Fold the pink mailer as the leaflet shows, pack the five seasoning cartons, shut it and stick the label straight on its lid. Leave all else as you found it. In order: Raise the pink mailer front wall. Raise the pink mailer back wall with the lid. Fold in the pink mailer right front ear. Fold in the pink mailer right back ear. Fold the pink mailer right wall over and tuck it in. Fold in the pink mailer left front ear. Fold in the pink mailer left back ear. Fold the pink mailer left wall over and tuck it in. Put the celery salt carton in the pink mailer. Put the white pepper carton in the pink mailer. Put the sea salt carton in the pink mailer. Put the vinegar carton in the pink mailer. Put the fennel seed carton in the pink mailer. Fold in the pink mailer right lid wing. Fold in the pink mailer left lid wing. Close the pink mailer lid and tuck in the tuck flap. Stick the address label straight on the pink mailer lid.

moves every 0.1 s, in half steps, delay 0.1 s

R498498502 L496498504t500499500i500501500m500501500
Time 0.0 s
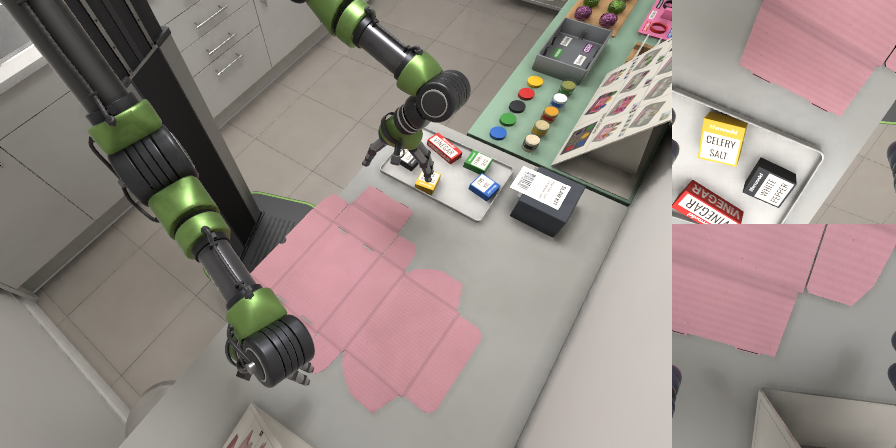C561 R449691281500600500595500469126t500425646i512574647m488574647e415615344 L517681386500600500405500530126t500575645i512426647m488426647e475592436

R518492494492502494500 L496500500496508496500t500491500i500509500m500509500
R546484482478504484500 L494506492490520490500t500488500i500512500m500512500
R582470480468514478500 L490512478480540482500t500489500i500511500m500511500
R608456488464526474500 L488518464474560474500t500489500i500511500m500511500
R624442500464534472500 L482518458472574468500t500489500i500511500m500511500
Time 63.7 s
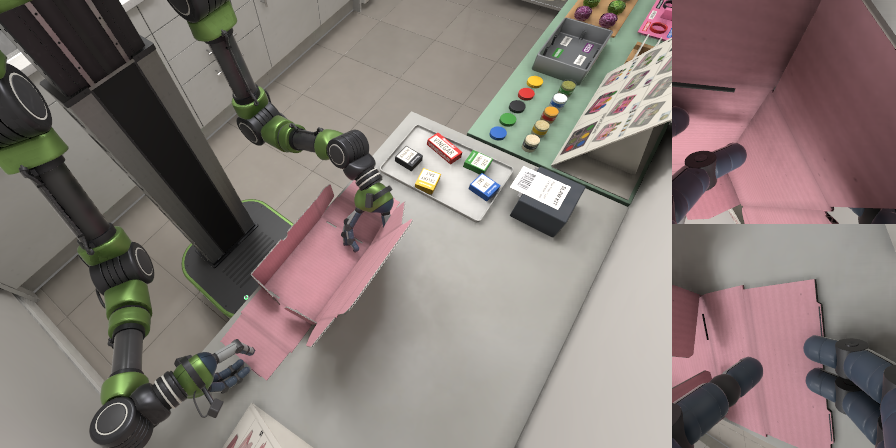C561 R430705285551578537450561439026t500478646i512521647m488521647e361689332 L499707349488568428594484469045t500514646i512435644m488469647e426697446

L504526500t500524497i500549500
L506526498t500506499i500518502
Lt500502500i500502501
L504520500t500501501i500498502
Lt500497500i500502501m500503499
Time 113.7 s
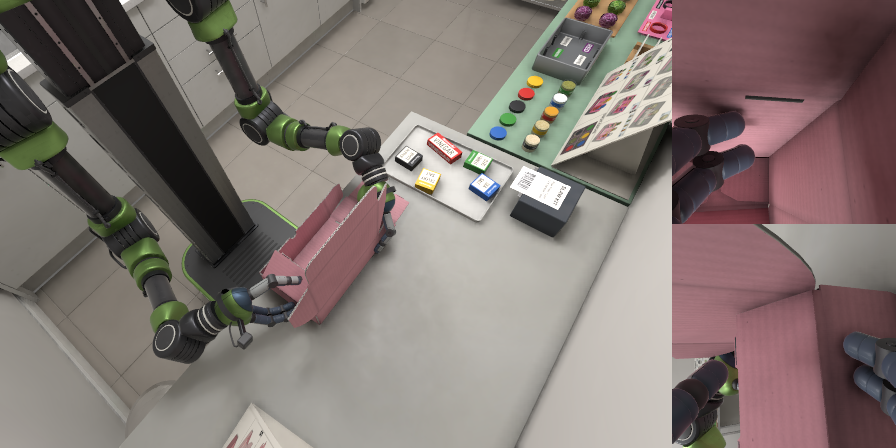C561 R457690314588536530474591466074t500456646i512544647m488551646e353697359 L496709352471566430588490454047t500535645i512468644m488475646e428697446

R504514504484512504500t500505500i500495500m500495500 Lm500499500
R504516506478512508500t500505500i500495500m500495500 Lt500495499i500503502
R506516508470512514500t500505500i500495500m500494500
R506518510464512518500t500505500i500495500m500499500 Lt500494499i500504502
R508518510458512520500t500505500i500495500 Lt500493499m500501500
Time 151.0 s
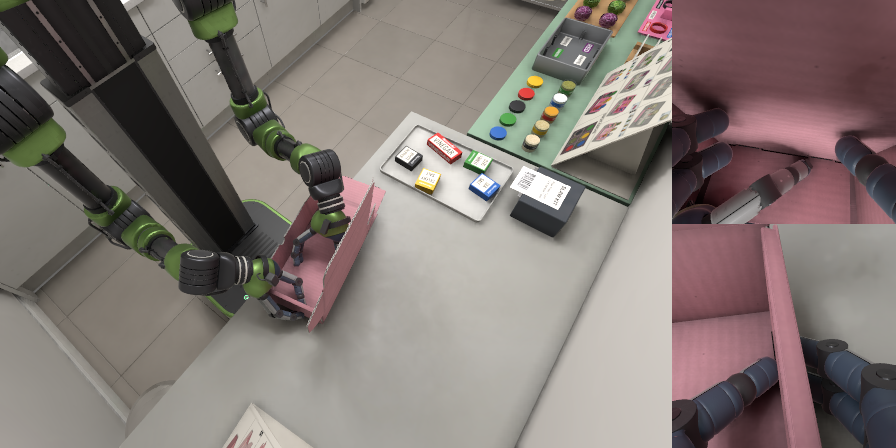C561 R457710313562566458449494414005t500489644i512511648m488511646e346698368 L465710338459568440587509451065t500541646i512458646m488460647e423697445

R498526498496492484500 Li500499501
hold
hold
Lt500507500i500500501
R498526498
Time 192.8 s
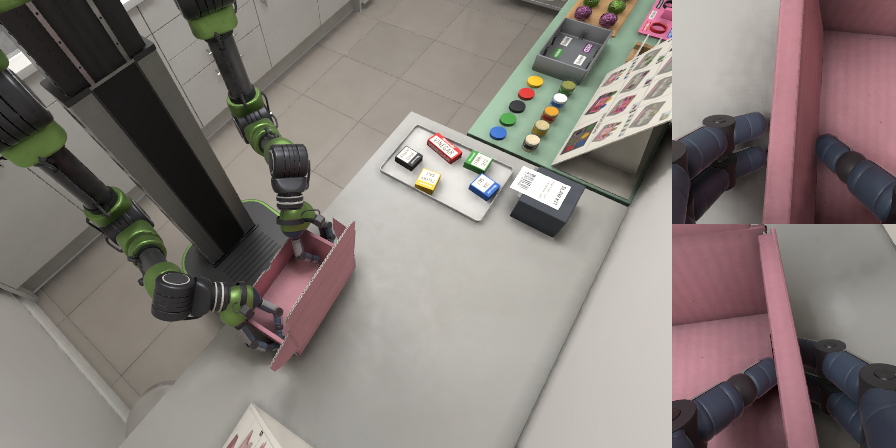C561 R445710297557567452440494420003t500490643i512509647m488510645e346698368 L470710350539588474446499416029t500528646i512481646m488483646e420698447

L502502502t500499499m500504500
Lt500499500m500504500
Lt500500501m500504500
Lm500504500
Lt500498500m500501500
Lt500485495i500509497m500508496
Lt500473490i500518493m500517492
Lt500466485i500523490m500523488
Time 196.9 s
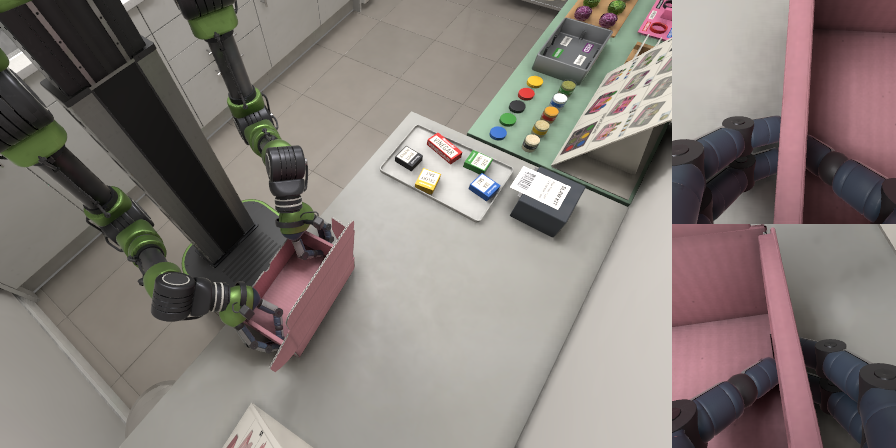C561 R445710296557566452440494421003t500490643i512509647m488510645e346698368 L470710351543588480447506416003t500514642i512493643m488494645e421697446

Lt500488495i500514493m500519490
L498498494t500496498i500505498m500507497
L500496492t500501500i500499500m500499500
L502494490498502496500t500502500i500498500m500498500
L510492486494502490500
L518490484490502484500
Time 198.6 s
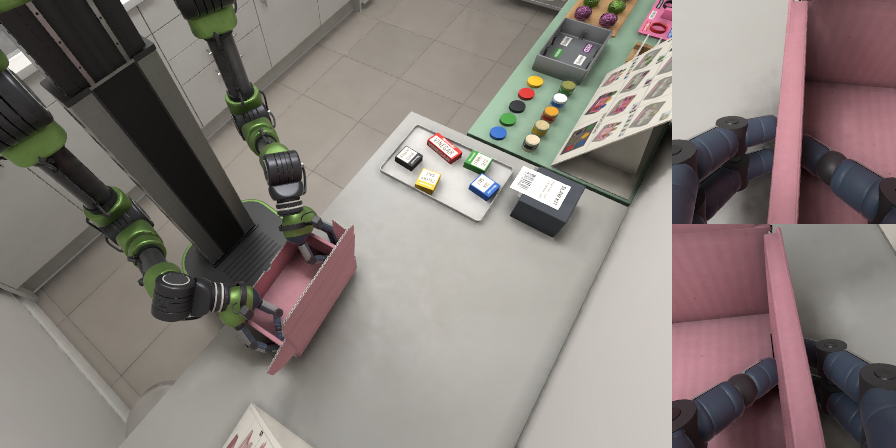C561 R445710296557566451439494421003t500490643i512510647m488510645e346698368 L477708345560573468447507416006t500513642i512490644m488490645e418698450

hold
L500500498498500498500t500504502i500498501m500501500
L500502498496500496500t500501502i500499501m500502500
L500504498496500494500t500497500i500502500m500504499
L500506498m500505498
L500510500498502494500t500495499i500505499m500507498
L500512498496502494500t500496499
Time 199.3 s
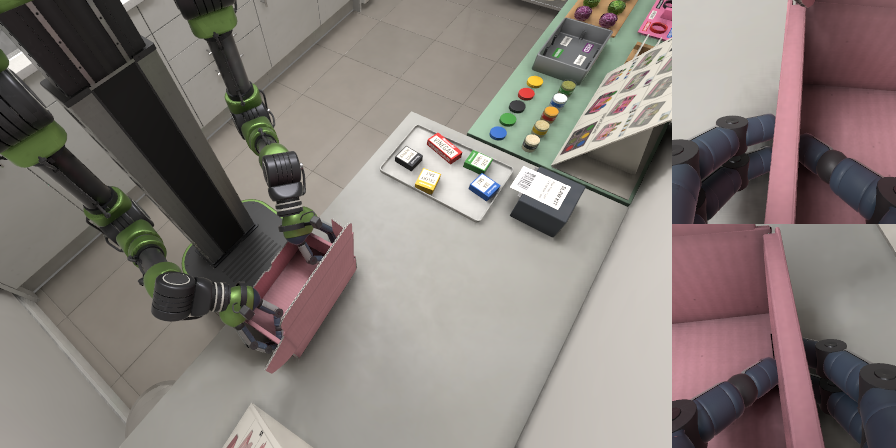C561 R446710296557566451439494421003t500490643i512510647m488510645e346698368 L477708345562571467447506416007t500513643i512489645m488490646e418698452

L500516498496500492500t500496499m500507498
L500518498494500492500t500495498i500505498
L500520498494500490500m500507497
L502524498494502490500i500506498
L502526498494502488500i500505499m500507498
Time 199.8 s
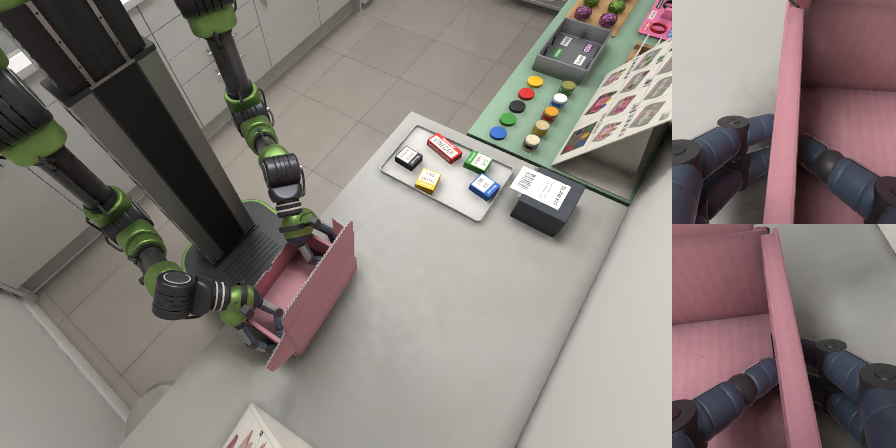C561 R446710296556566451439494421003t500490643i512510647m488510645e346698368 L477710345563569465447506416005t500513643i512489645m488491646e417698454

hold
hold
Li500505498
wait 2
R500510502504494498500t500513494i500485494m500488495 L502520496t500498499i500503499m500504499
R500506500504492496500t500500499i500499500m500499500 L502516496492500490500t500500501i500500501m500501500
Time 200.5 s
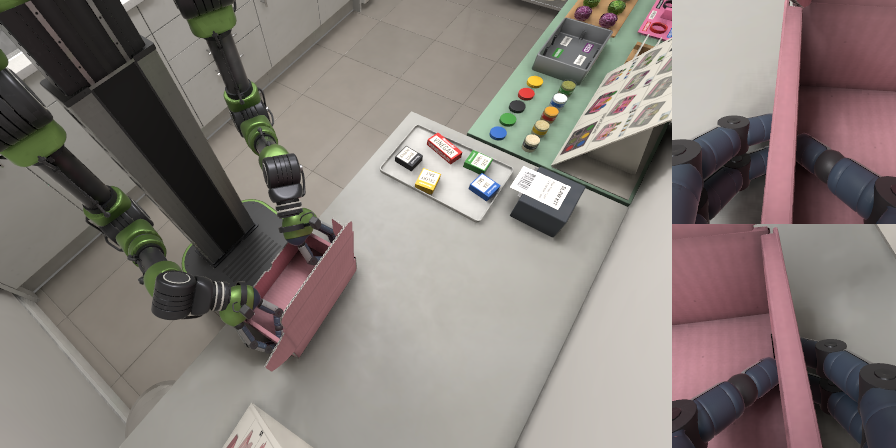C561 R445710296556566451439494421003t500490643i512510647m488510645e346698368 L477710345563569465446506416005t500512643i512489646m488491646e417698454

R500498498504492494500t500498500i500501500m500501500 L502512498t500502500i500499500m500499500
R500492498504490494500t500497500i500502499m500502500 L502506498490500492500t500503500i500497500m500497500
R498486494504490492500t500496500i500502499m500502499 L502500498490502492500t500504500i500496500m500496500
R498480494502490492500t500491501i500510499m500507500 L502494500490502492500t500509501i500490500m500488500
R498478494502490492500t500482502i500519499m500516500 L500490502490502494500t500517501i500483500m500481500
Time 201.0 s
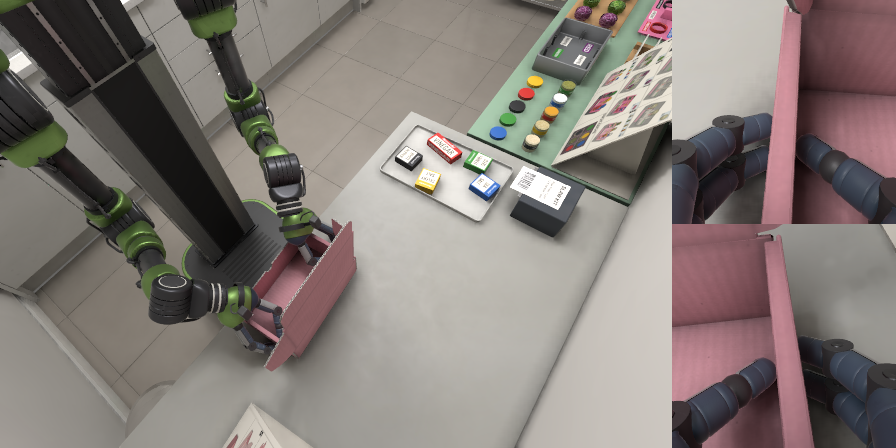C561 R445709296560566455442497419011t500486643i512514647m488514646e347698368 L477709345563568462446504416013t500516644i512485646m488486647e417698454

R496472498502492494500t500478502i500521499m500521501 L500486502t500524501i500477500m500476500
R482444510506494500500t500485501 L500484504492500498500t500523501i500477500m500478500
R464412522510496508500t500492500m500509500 L496474504494500500500t500514500
R450388524512498516500t500497500 L482446514500500506500t500506500m500492500
R440382514516500522500 L468412524506500510500t500502500i500497500
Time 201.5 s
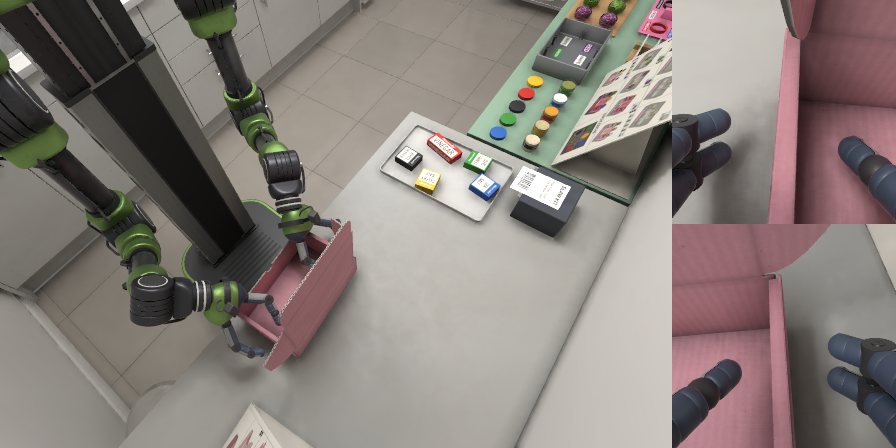C561 R441695298561569461446500416055t500464645i512536646m488535647e349698364 L477704345564565459446500416070t500544645i512457646m488458647e416698456

R430386496520504524500 L462390538510500518500
R424396478524508522500 L464382550516500524500
R428416472522512514500 L478386566520500532500
R442436474518512504500 L492394578524500536500
R464462484512510498500 L502412576524500534500
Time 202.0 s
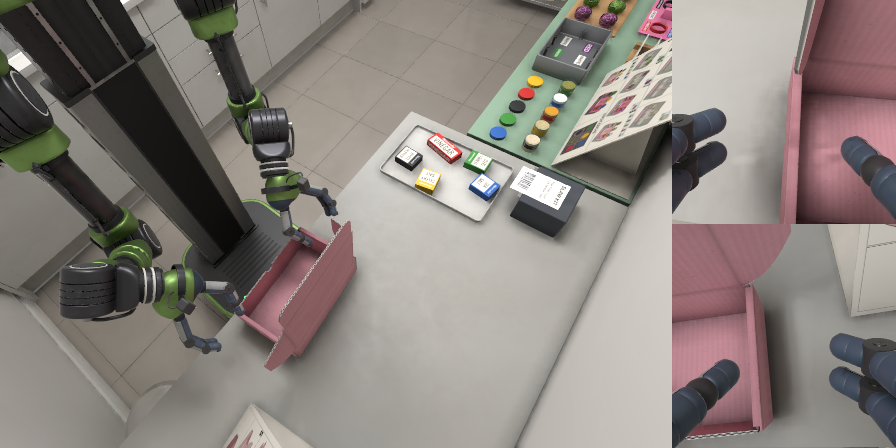C561 R428676295551580469442505419056t500463645i512536646m488536646e358695350 L470683354552578465445499416071t500545645i512456646m488456647e420698447

R482480494 L508432566520498528500
L526460552514488518500
L550480546506474512500
L584494550502458508500
L610496562498444506500
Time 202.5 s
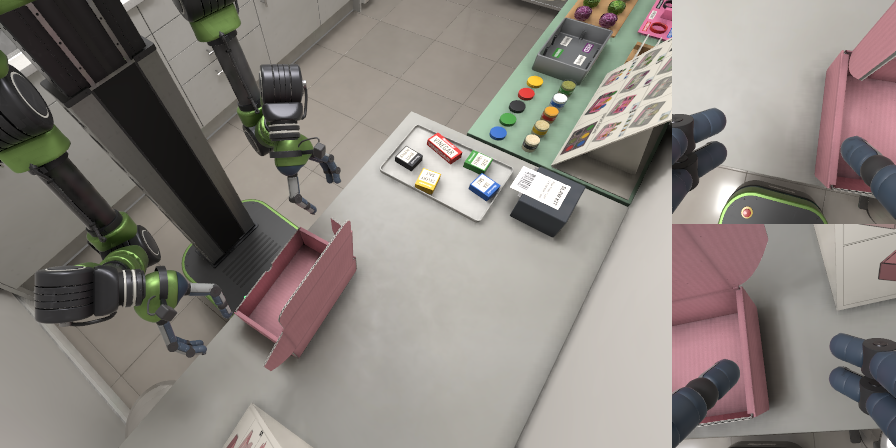C561 R424673293550581470439509421056t500463645i512536646m488536646e358694346 L476673367541588477453499412071t500545645i512456646m488456647e431695434

L624498576496436504500
L626496588494432504500
L624496596494432504500
L618496604492432502500
L612496612492432500500
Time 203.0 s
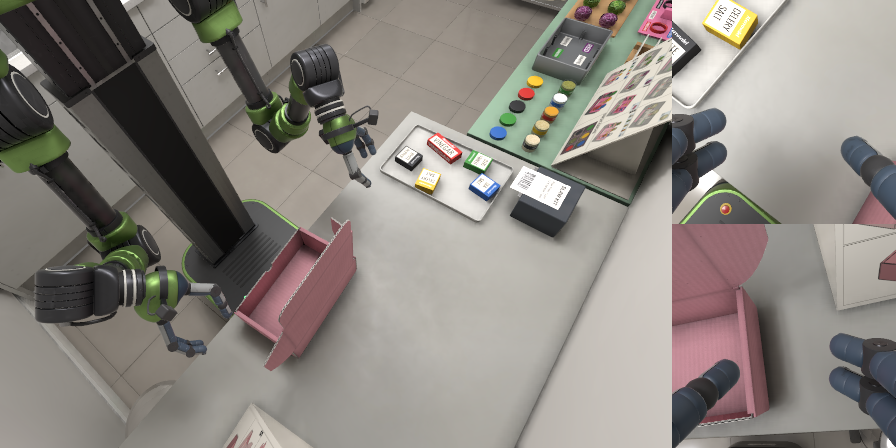C561 R424673293550581470439509421056t500463645i512536646m488536646e358694346 L501672384543590494497494400071t500545645i512456646m488456647e438694435

L606494620492434500500
L600494628492434498500
L592494630492436498500
L574494616494444498500
L554496592496456498500
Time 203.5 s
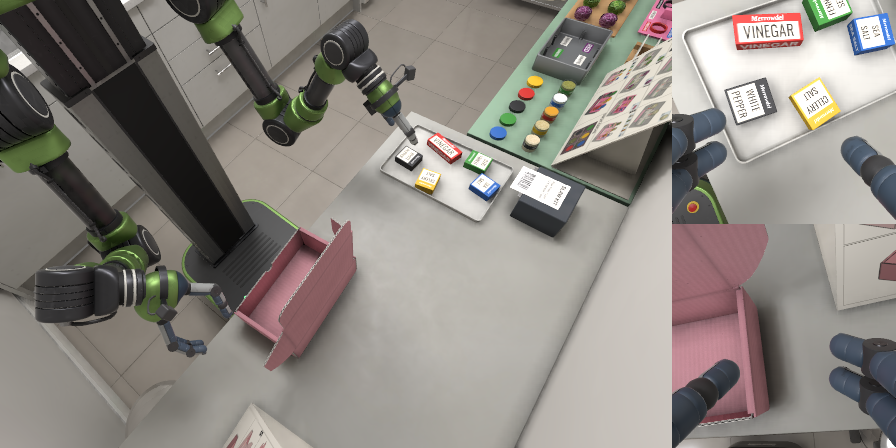C561 R424673293550581470439509421056t500463645i512536646m488536646e358694346 L523671410542590508544488411071t500545645i512456646m488456647e445693440

L530496558498472496500
hold
hold
hold
hold
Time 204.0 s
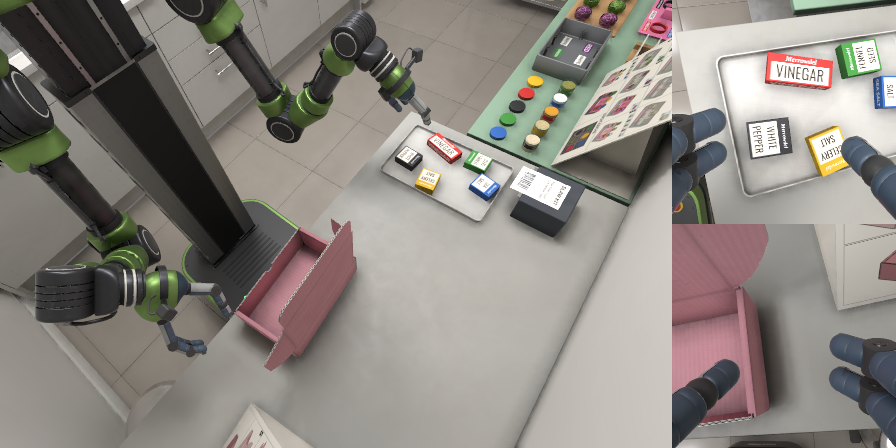C561 R424673293550581470439509421056t500463645i512536646m488536646e358694346 L529671420541590514557486419071t500545645i512456646m488456647e447692443

hold
hold
L498498502
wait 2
B497498495
B489492483
L496496502500500500500 B478483466
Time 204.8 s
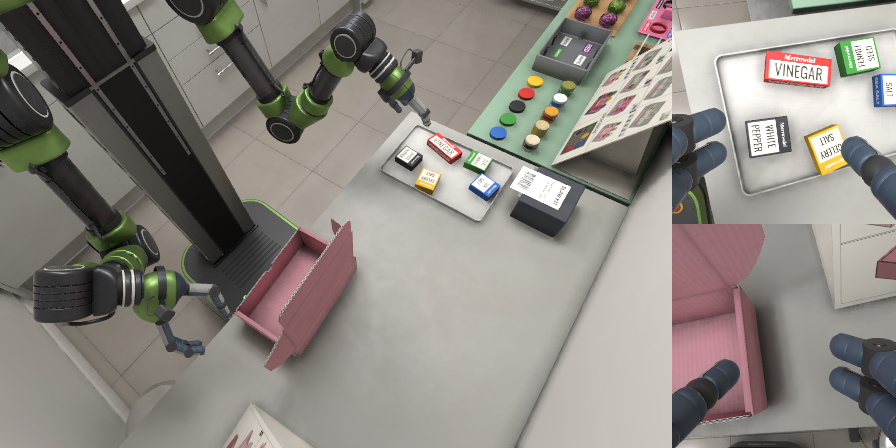C561 R422673293550581469438508422056t500463645i512536646m488536646e357694346 L528671418542590513556486419071t500545645i512456646m488456647e446692443

B467476450
B461472441
B459472438
B462474443
B469479453
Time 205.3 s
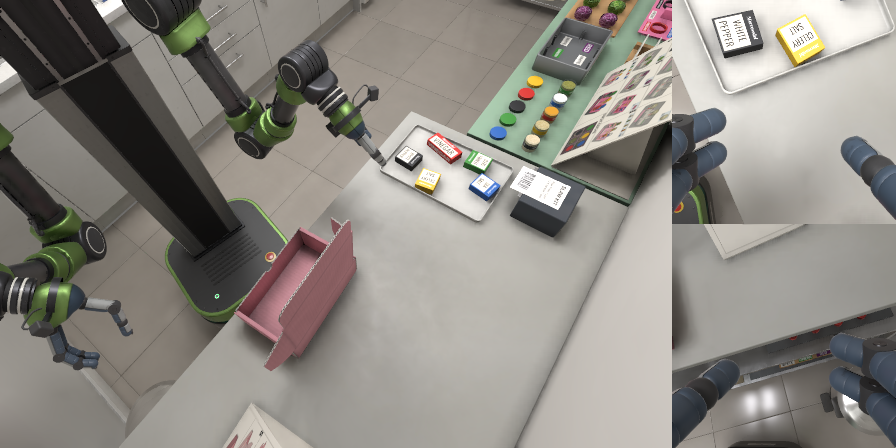C561 R370673288543581460424509436056t500463645i512536646m488536646e322694352 L499670389544590505539486409071t500545645i512456646m488456647e428692430

B480486469
B492494486
hold
hold
hold
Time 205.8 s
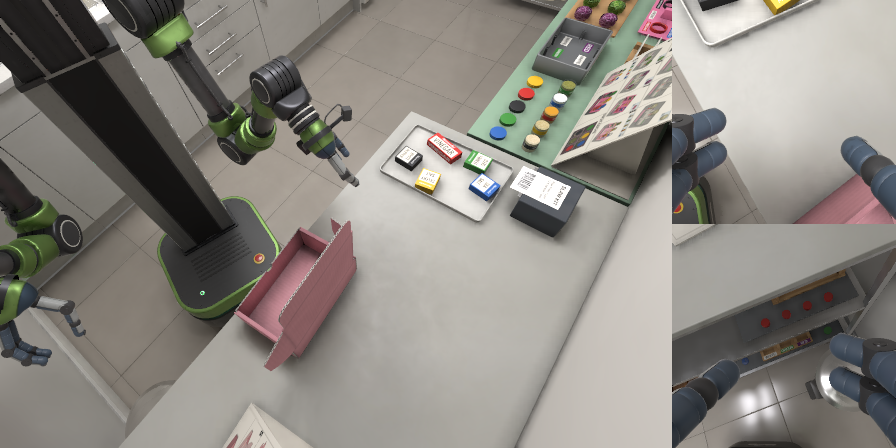C561 R353673288540581457419509442056t500463645i512536646m488536646e304694358 L489671380544590502532486406071t500545645i512456646m488456647e417692425

R494498504
hold
hold
hold
hold
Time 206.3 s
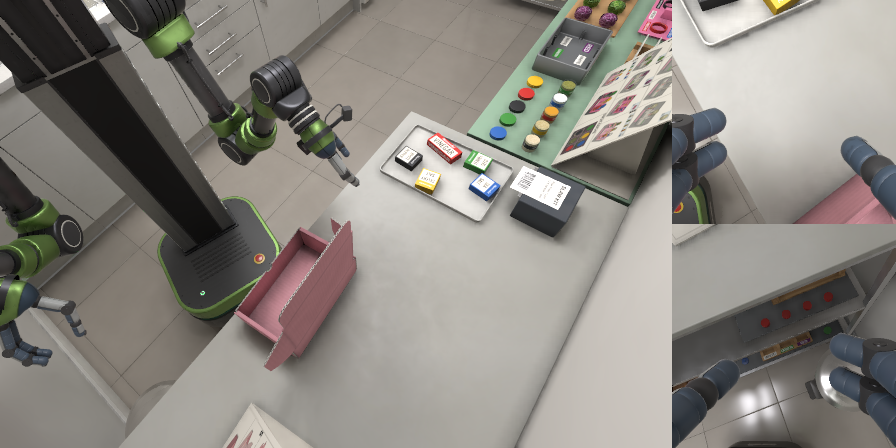C561 R352673289540581457419509442056t500463645i512536646m488536646e304694358 L488671380544590502532486406071t500545645i512456646m488456647e417692425

hold
hold
hold
R518496492500496500500 L524506508500488504500
R542494480500492500500 L556518514500476508500
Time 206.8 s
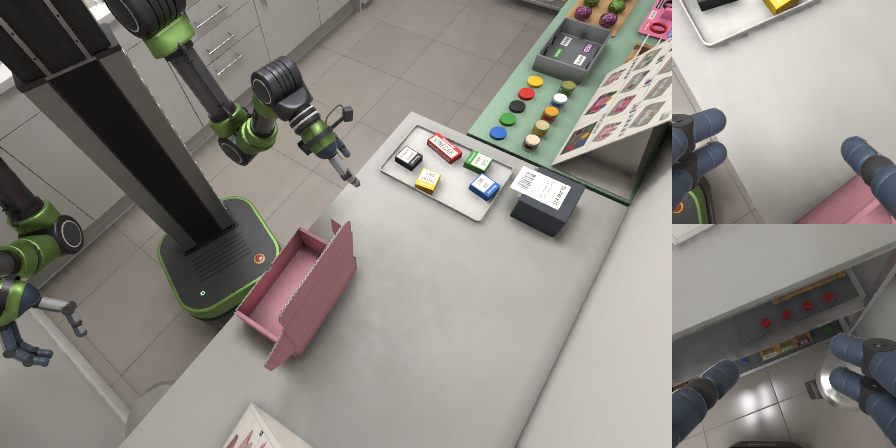C561 R353673288540581457419509441056t500463645i512536646m488536646e304694357 L489671380543590502533486407071t500545645i512456646m488456647e417692425

R580488464500484504500 L600532520502458512500
R610486452500476506500 L630544524504446514500
R634478450498472508500 L646548532506438512500
R644472456498470508500 L648548542508436510500
R652464470498470506500 L642544552510436506500
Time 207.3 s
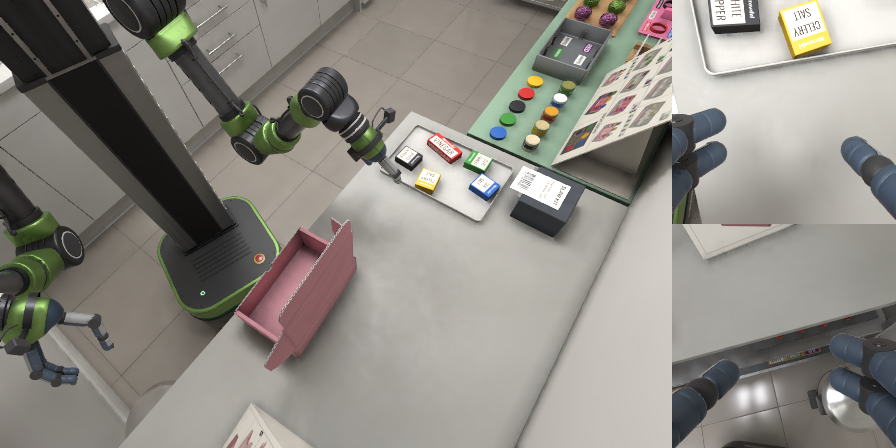C561 R373670280542583463428506431056t500463645i512536646m488536646e313689345 L512679385531593517563493423071t500545645i512456646m488456647e427688422

R650460484498472506500 L632540558510440504500
R632462496498476506500 L608532556510450500500
R604468504498480504500 L582524546508462500500
R562478504 L546512530506476498500
R526488504500494500500 L520502514
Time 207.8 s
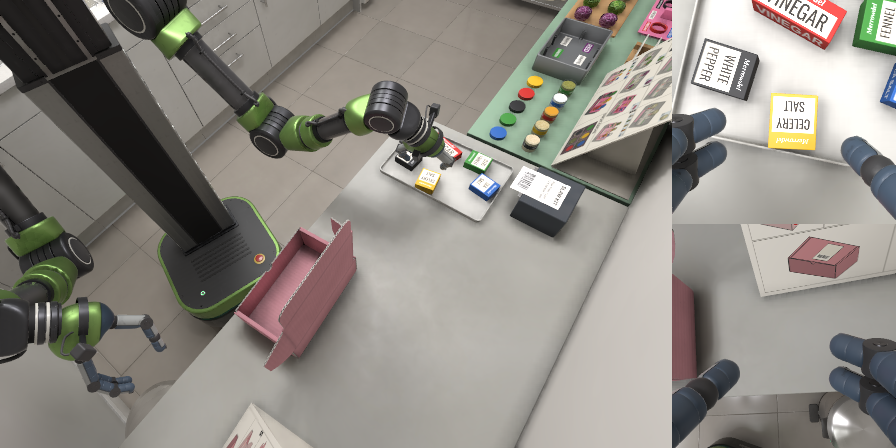C561 R402663277544585470442502419056t500463645i512536646m488536646e331676333 L536687396518593533587500452071t500545645i512456646m488456647e442679419

hold
hold
hold
R498498500
hold
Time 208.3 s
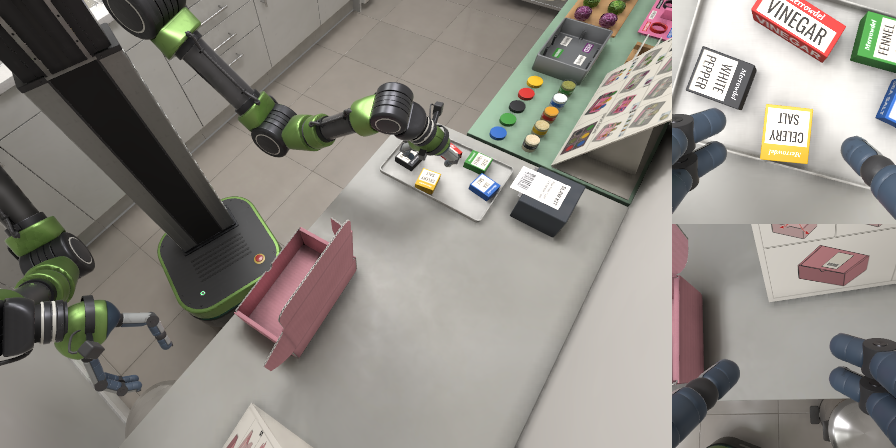C561 R403662278545585471443502418056t500463645i512536646m488536646e333674332 L538687397518592535589500454071t500545645i512456646m488456647e444678418

hold
R494498500
hold
R496498500
hold
R498498500
hold
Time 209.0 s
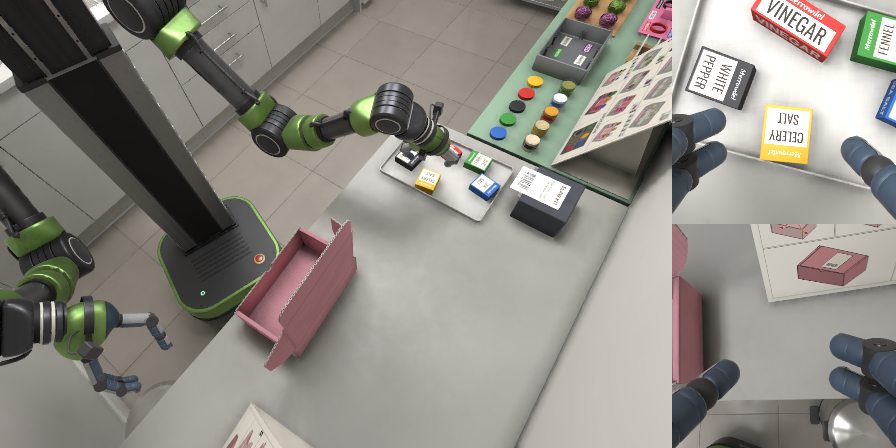C561 R403662277545585471443502418056t500463645i512536646m488536646e333674331 L538687397518592535589500454071t500545645i512456646m488456647e444678418

hold
L500514502t500498500i500502500m500501500
L502532502500502500500t500494500i500505500m500505500
L506554502t500498500i500502500m500501500
L506568500500504500500t500493500i500506500m500506500
L504576500t500501500i500500501m500501500
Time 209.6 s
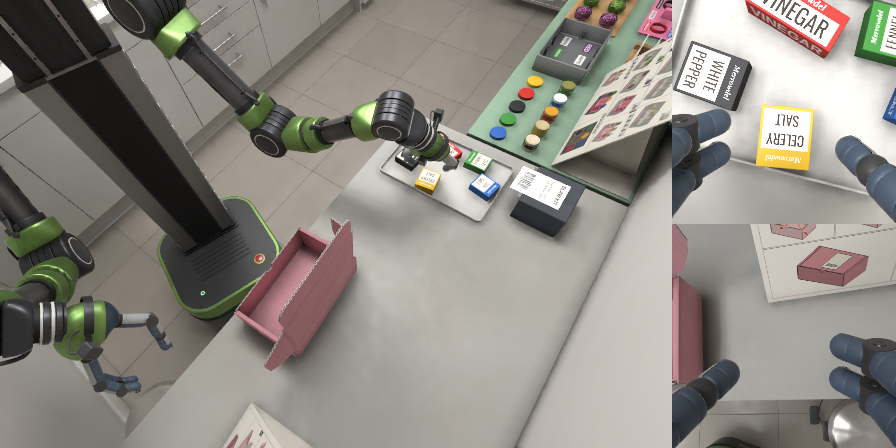C561 R403662277545585471443502418056t500463645i512536646m488536646e333674331 L539693397518592534589500453065t500541645i512459646m488459647e443679419

L502578500t500501500i500499500
L500566502i500498500
L498550502m500499500
L496530502
L498512500
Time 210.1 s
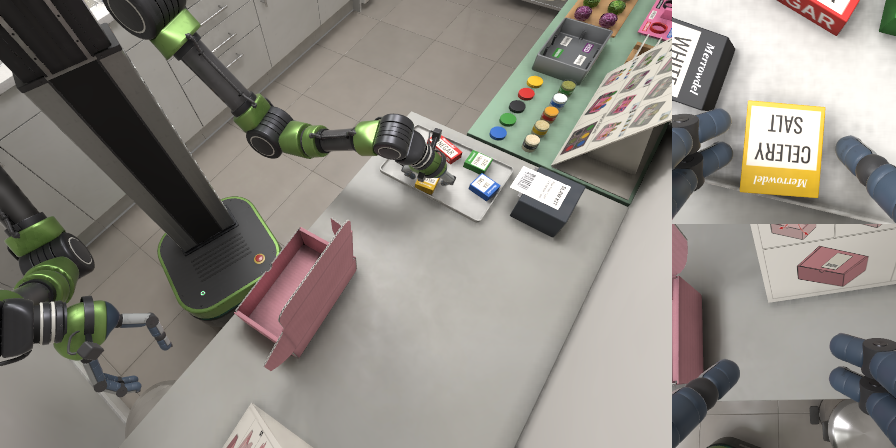C561 R403662277545585471443502418056t500463645i512536646m488536646e333674331 L539708397518592534588500452064t500541645i512459647m488460647e439682421

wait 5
L496496500
hold
L496496500
hold
hold
Lt500495500i500505500m500505500
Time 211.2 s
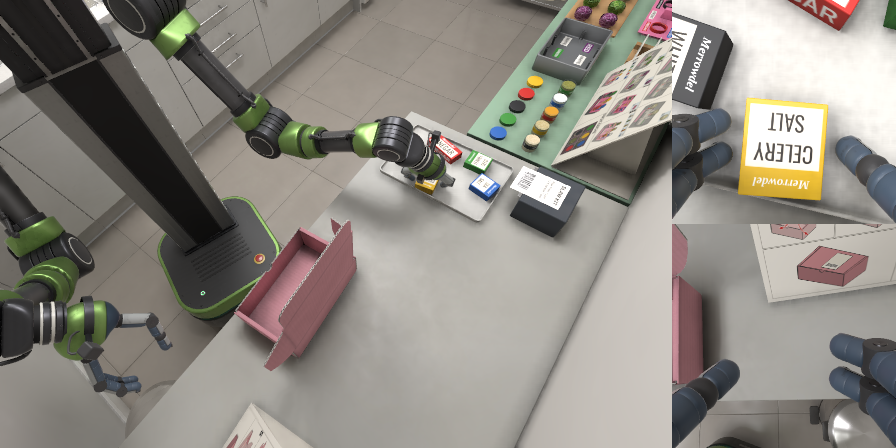C561 R403662277545585471443502418056t500463645i512536646m488536646e333674331 L539709397518592534588500452065t500541645i512459647m488460647e438682421

L498500502
Lt500495500i500505500m500505500
L498502502t500495500i500505500m500505500
Lt500495500i500505500m500505500
Lt500495500i500505500m500505500
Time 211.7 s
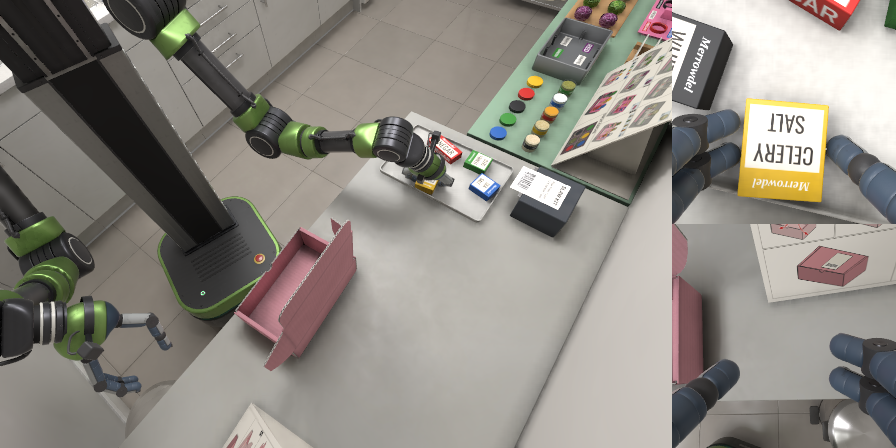C561 R403662277545585471443502418056t500463645i512536646m488536646e333674331 L539709397518592534588500452052t500535646i512465647m488466647e438682421

Lt500495500i500505500m500506500
Lt500499500i500505500m500502500
Lt500495499i500503499m500504499
L498498500t500490497i500507498m500508498
Lt500485496i500510497m500511497
L498494500i500510498
L498486500i500511498m500511498
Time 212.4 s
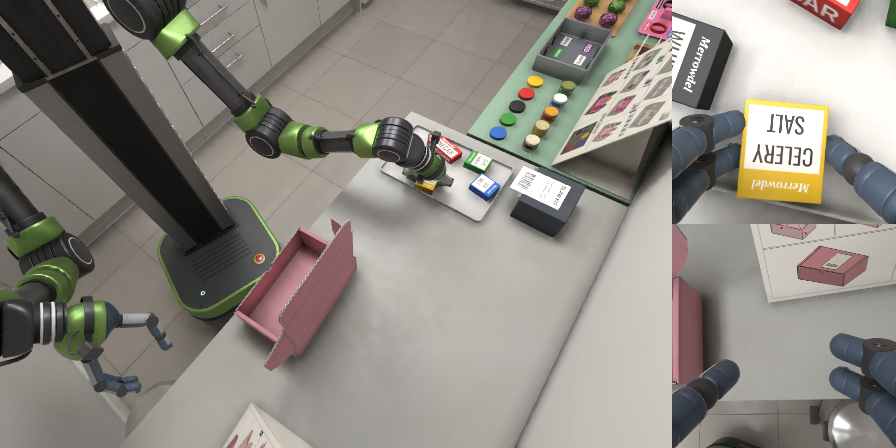C561 R403662277545585471443502418056t500463645i512536646m488536646e333674331 L539709397518592534588500452045t500531645i512469646m488469647e438682421

L496474500
L496456502
L496442502
L498436500
L498440500
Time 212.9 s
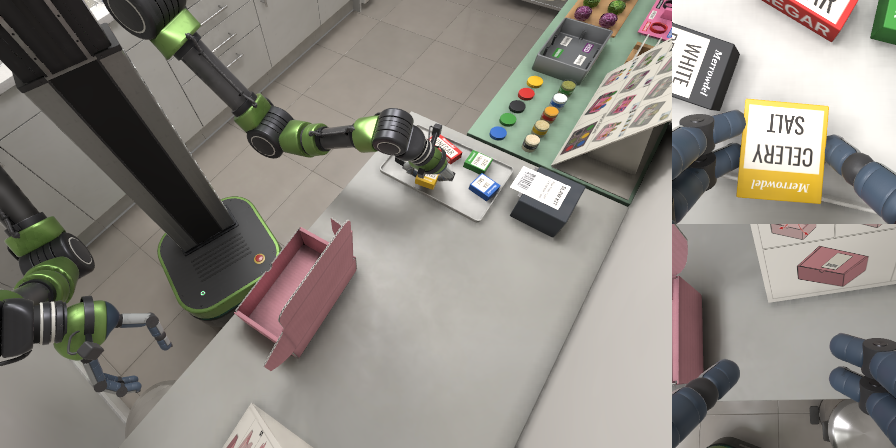C561 R403662277545585471443502418056t500463645i512536646m488536646e333674331 L539702397519592534588500452045t500531645i512469646m488469647e439681421

L498458500
L498476502
hold
hold
hold
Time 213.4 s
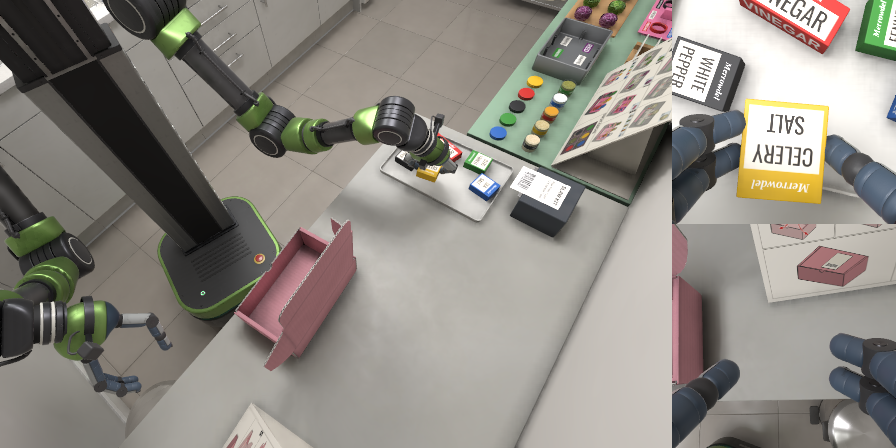C561 R403662277545585471443502418056t500463645i512536646m488536646e333674331 L539696397519592534588500452045t500531645i512469646m488469647e442679420

L494466500500510500500
L484440498500522500500
L446440490500546500500
L402464480500568500500
L368484468500582500500
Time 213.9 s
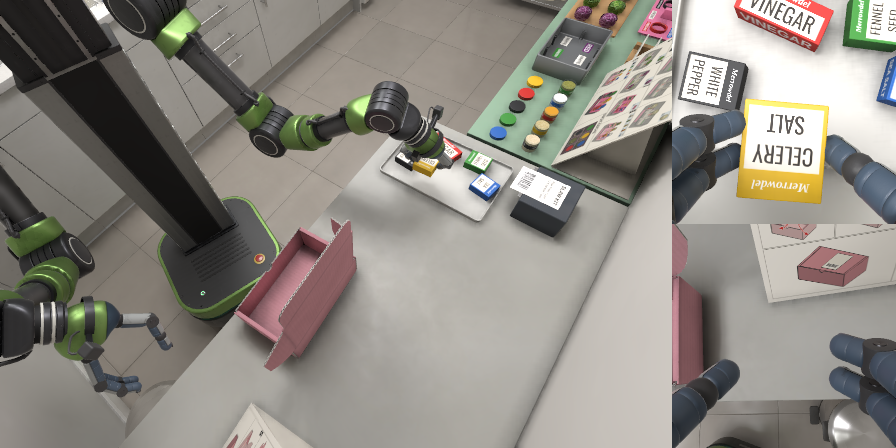C561 R403662277545585471443502418056t500463645i512536646m488536646e333674331 L535688396524592531579500438045t500531645i512469646m488469647e441680420

L356492460500588500500
L354496454500590500500
L354496452500590502500
L356496448500590502500
L360496444500590502500
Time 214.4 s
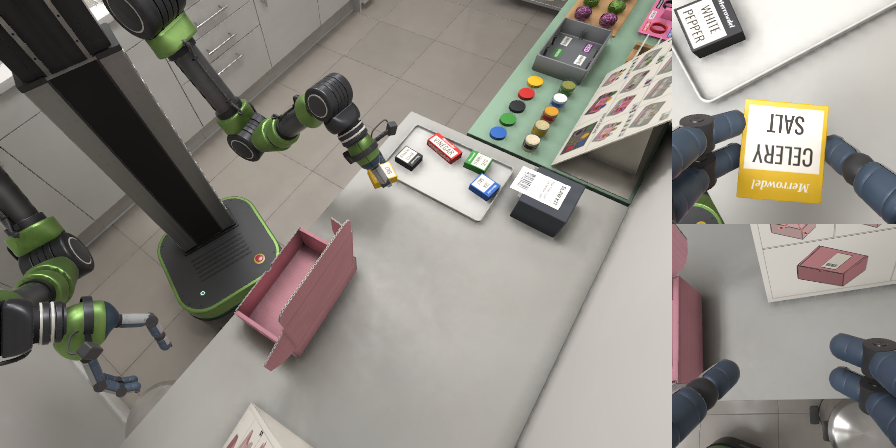C561 R403662277545585471443502418056t500463645i512536646m488536646e333674331 L502686385539592508519500402045t500531645i512469646m488469647e420692428

L366496432500590502500
L374494418500590502500
L382492400500584502500
L388492382500576502500
L398492364498554502500
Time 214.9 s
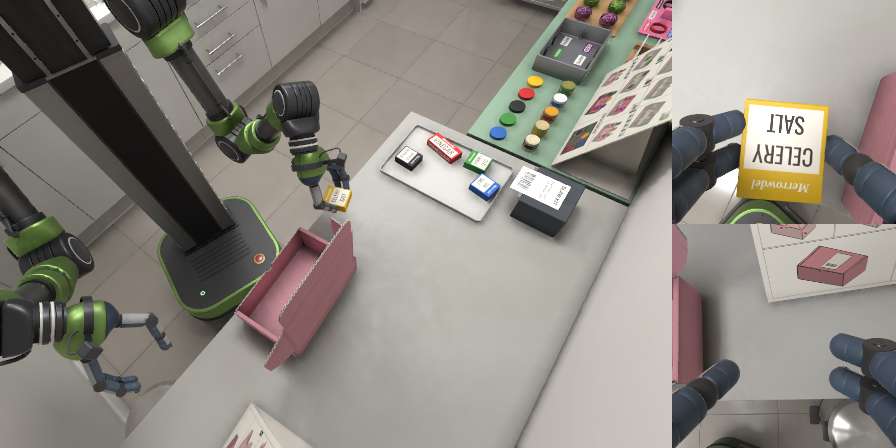C561 R403662277545585471443502418056t500463645i512536646m488536646e333674331 L479685369537592486463501407045t500531645i512469646m488469647e413694429

L408494352498532502500
L425494340
L439492332
L455490326
L465490330
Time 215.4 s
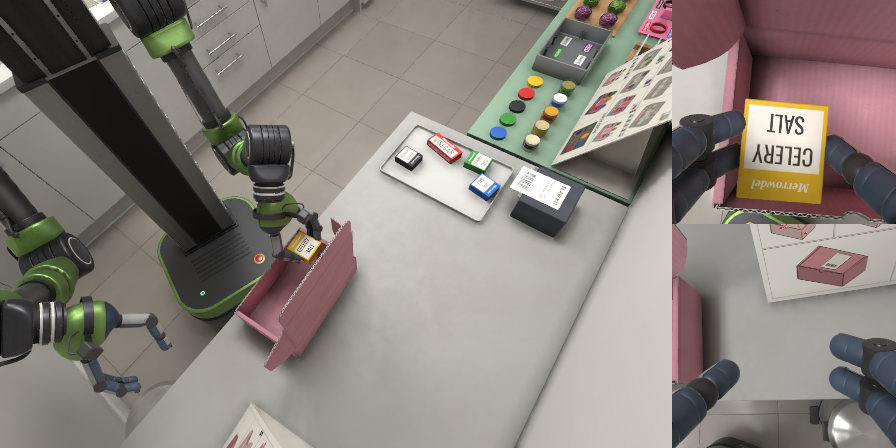C561 R403662277545585471443502418056t500463645i512536646m488536646e333674331 L462684336533592479446501416045t500531645i512469646m488469647e414691416

L474490352
L480496384
L488518430
L492542468
L498560492
